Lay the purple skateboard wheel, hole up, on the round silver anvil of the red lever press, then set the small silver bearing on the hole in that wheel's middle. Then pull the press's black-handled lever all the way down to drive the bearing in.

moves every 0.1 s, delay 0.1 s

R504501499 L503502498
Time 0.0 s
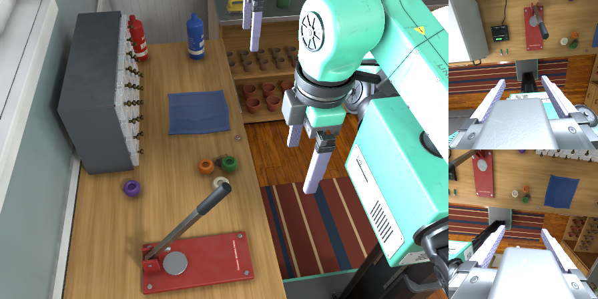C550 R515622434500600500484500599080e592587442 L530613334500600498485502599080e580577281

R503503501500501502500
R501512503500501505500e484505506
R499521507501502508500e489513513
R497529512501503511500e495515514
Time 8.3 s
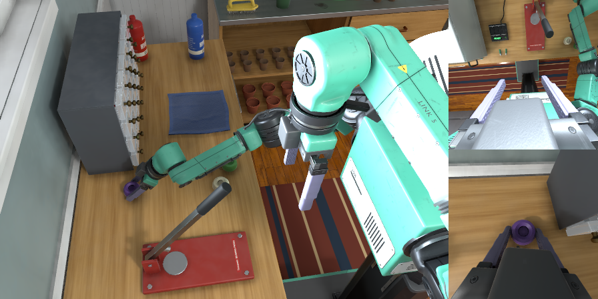C550 R426743408437578503505500600053e540680420 L530624334500600498485502599080e580589281

R513477485499494501500
R520478483499490501500
R529481475499486501500
R536485466499483500500e505497511
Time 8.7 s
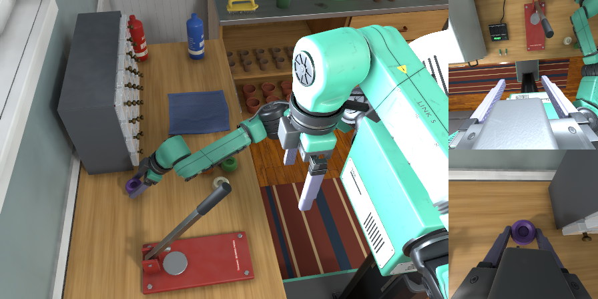C550 R431735405437577498496499600053e543680427 L530624334500600498485502599080e580589281

R540491463499483500500e505498509
R541496464500485500500e504500504
R540498462500485500500
R539500461500486499500
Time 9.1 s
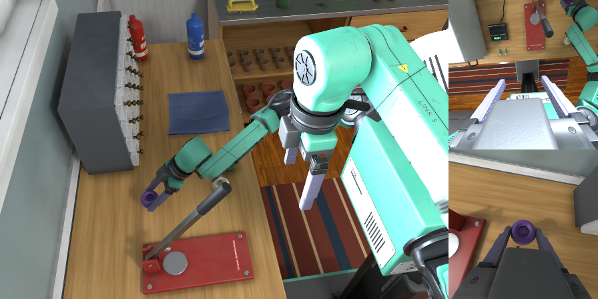C550 R447731389439577483473499596053e551678437 L530624334500600498485502599080e580589281

R538502460500486499500
R538503460500486500500
R536504460500487500500
R533504462500488500500
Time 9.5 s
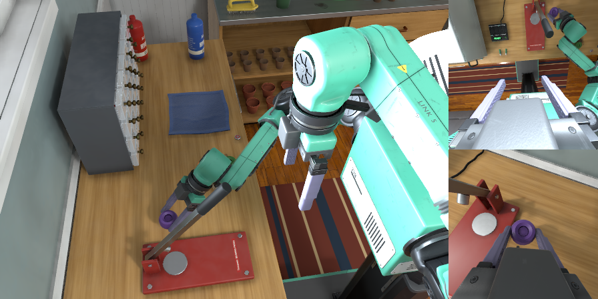C550 R462731372443577471454499589053e555679440 L530624334500600498485502599080e580589281

R528505466500488500500
R524505470499489500500
R519505476499491500500
R514504482500492500500
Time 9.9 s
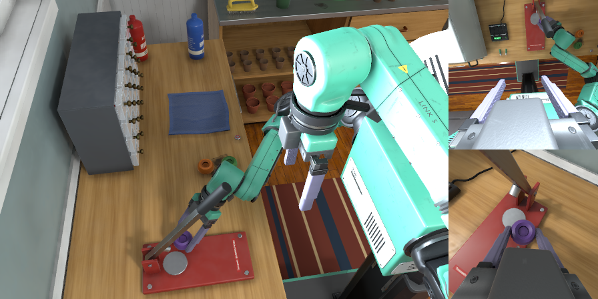C550 R472733358449577462440500580053e556682438 L530624334500600498485502599080e580589281

R509504488500494500500
R506503492500496500500
hold
hold
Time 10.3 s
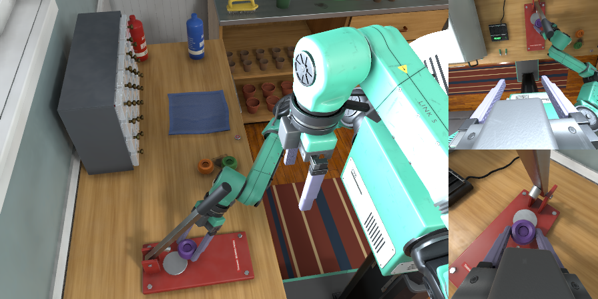C550 R475734353452577458434500575053e555683437 L530624334500600498485502599080e580589281

hold
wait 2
R502502502
R503502503
R503502503
